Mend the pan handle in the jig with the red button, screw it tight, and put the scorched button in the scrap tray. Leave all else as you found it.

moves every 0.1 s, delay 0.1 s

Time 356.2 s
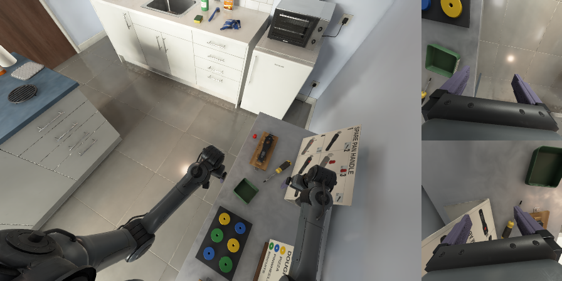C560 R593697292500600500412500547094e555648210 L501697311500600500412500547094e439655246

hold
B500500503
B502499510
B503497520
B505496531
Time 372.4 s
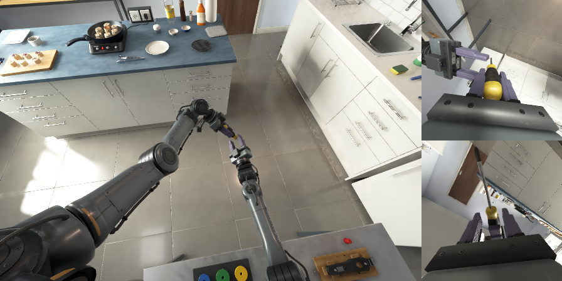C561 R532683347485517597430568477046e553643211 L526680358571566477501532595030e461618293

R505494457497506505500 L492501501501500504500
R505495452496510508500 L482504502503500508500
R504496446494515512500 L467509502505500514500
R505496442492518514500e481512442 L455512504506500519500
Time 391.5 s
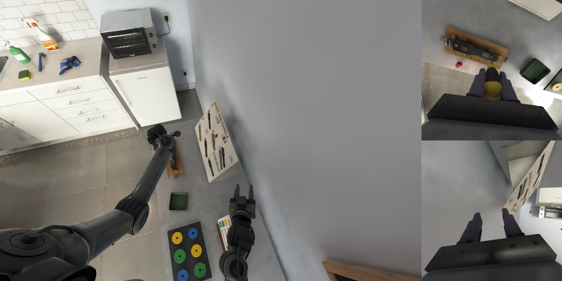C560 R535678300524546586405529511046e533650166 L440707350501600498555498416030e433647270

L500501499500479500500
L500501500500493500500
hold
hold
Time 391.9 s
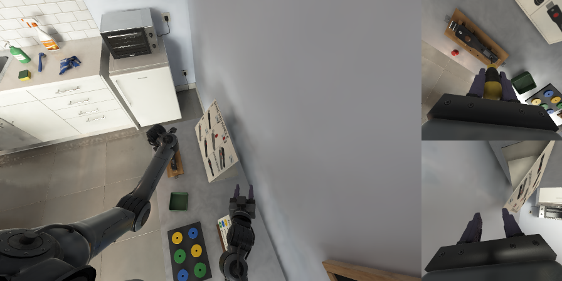C560 R535678300524546586405529511046e533650166 L440707350501600499570498428030e434647271

L500497500
L500493500501503500500
L500494500500515500500
L500498500500529500500
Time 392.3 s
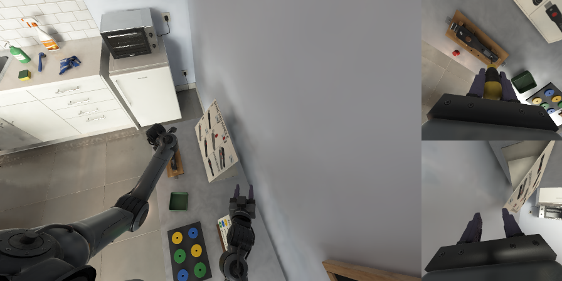C560 R535678300524546586405529511046e533650166 L440705350500600499558499418030e431647271

L500500500500543500500
L500500500500553500500
L500499500500557499500
L500500500500558499500
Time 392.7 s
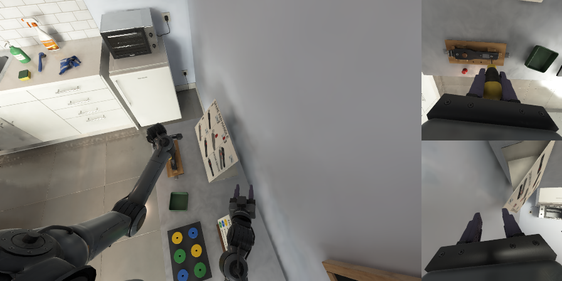C560 R535678300524546586405529511046e533650166 L440705350500600498492498400030e430648266

L500500500500557500500
L500500500500557500500
L500499500500557499500
L500499500501557499500
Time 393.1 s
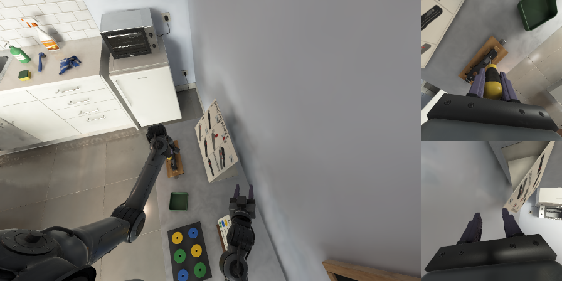C560 R535678300524546586405529511046e533650166 L440704350499600499413499451030e430649262

L500500500501558500500
L500500500500557500500
L500500500500557500500
L500500500500557500500
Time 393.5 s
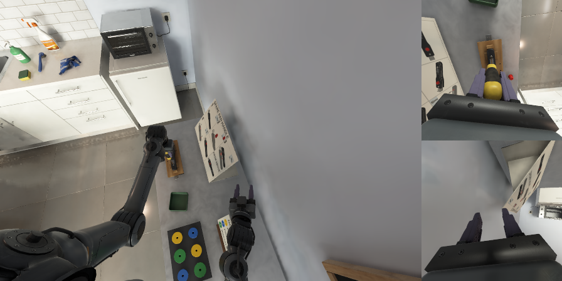C560 R535678300524546586405529511046e533650166 L440705350499600500403499525030e431650260

L500500499500558500500
L500499500500557500500
L500500501500557500500
L500500500500557500500
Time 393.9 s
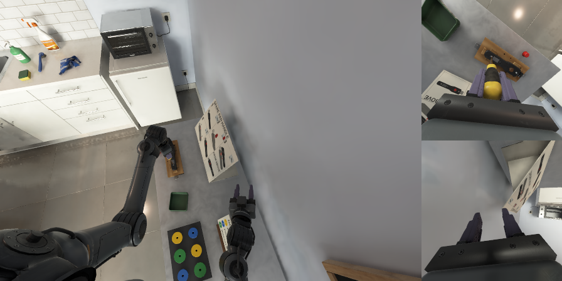C560 R535678300524546586405529511046e533650166 L440705350500600501468499595030e432650260

L500500500500558500500
L500500500500558500500
L500499500500557500500
L500499500500556500500
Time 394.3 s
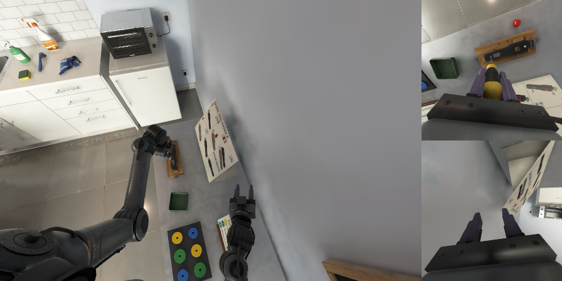C560 R535678300524546586405529511046e533650166 L440705350500600501543499590030e433649263

L500500500500548500500
L500501501500536499500
L500504500500520500500
L500507500500504500500
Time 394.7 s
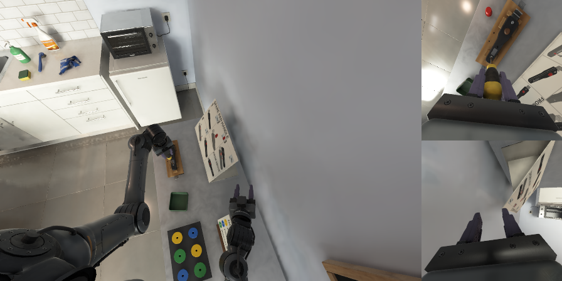C560 R535678300524546586405529511046e533650166 L440705350501600501584498555030e433648267

L500505500500486500500
L500502500500471500500
L501501499500457500500
L500501499500446500500
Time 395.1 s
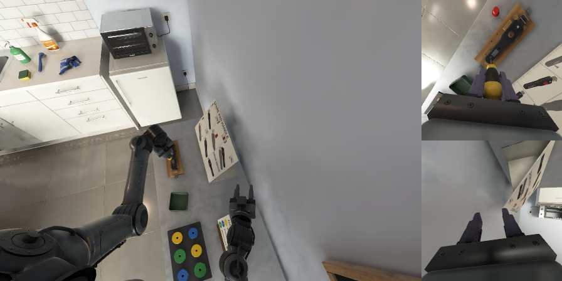C560 R535678300524546586405529511046e533650166 L440707350501600501556499583030e432649264

L500501500500442500500
L500501500500442499500
L500501500500442499500
L501501500500441500500
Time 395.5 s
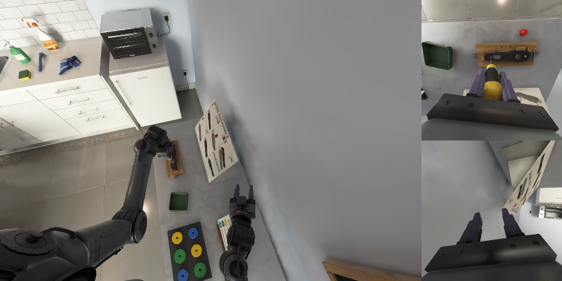C560 R535678300524546586405529511046e533650166 L439706350499600501462499593030e432650260

L501501500500442500500
L500501500500442500500
L500501500501442500500
L500501500501442500500
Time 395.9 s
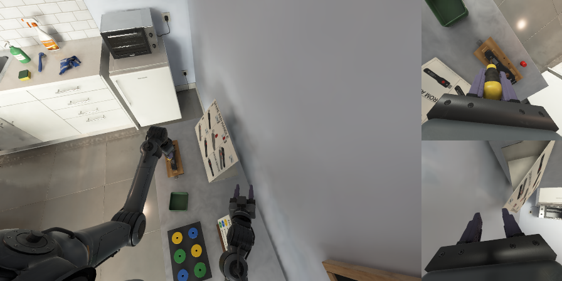C560 R535678300524546586405529511046e533650166 L440706350498600500405498531030e431650260

L500501501501442500500
L500501501501441500500
L500501501501442500500
L499501500501442500500
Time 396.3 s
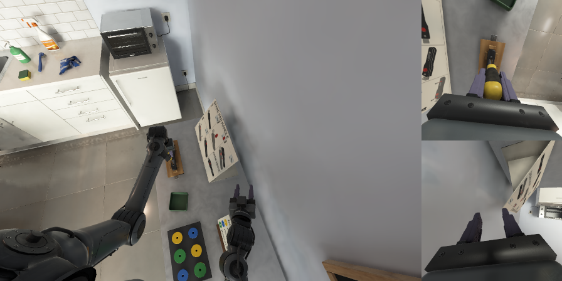C560 R535678300524546586405529511046e533650166 L440706350499600499410498456030e431650262

L499501500500442500500
L499501500500442500500
L499501500500442500500
L500501500500442501500
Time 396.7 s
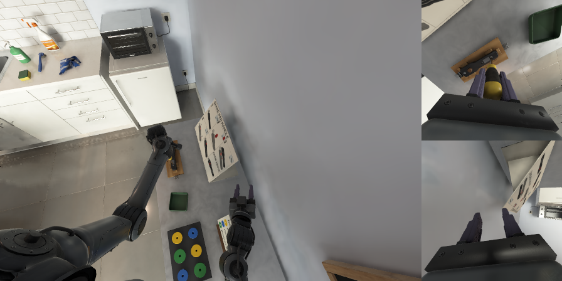C560 R535678300524546586405529511046e533650166 L440706350500600498477499403030e432649265

L500501500500442501500
L499501500500444500500
L499501500500452500500
L500501500500463500500
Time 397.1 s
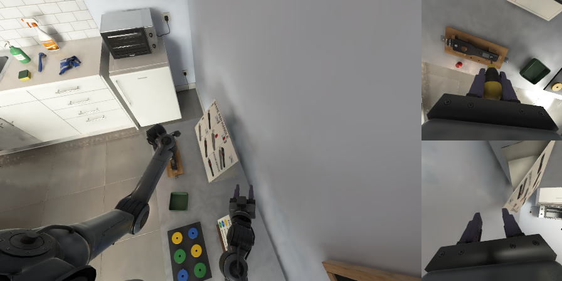C560 R535678300524546586405529511046e533650166 L440706350501600498561498421030e433647270

L500501499500479500500e502500500
hold
hold
hold
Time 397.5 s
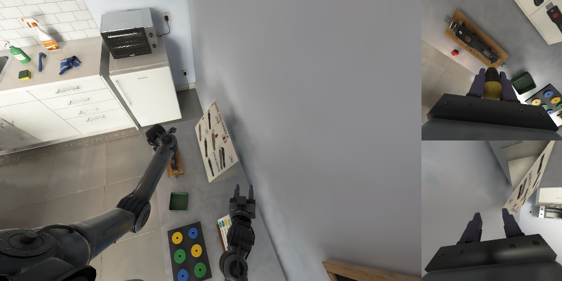C560 R535678300524546586405529511046e533650166 L440706350501600499570498429030e434647270

L500497500
L500493500500503500500
L500494501500515500500
L500497500500530500500
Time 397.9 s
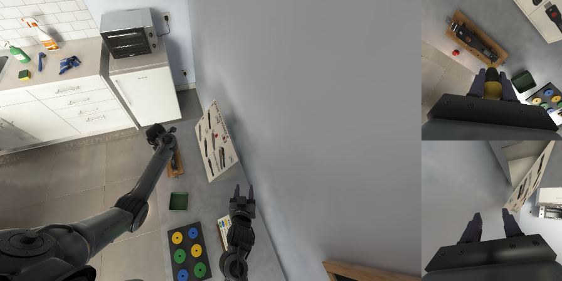C560 R535678300524546586405529511046e533650166 L440704350501600499563498422030e431647270

L500499500500544500500
L500500500501553500500
L500500500501557499500
L500500500500557499500
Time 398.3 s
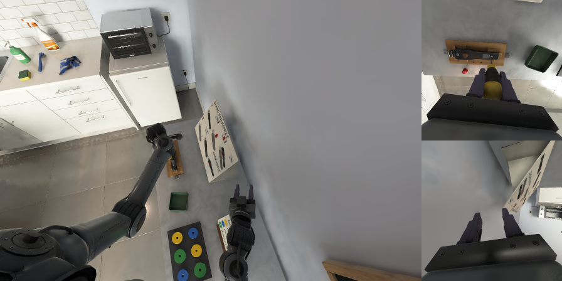C560 R535678300524546586405529511046e533650166 L440704350500600499492499400030e430649265

L500500500500557500500
L500499500500557500500
L501500500500557500500
L501500500500558500500
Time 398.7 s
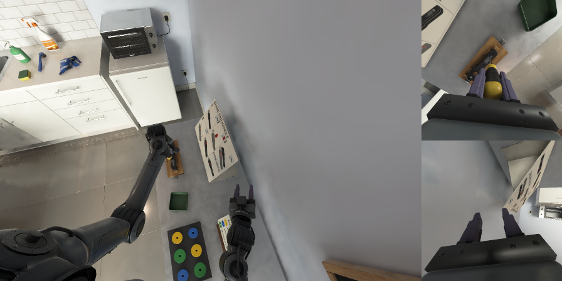C560 R535678300524546586405529511046e533650166 L440704350499600499413498451030e430649262

L500500499500557500500
L499499500500557499500
L500499501500557499500
L501500501500557500500
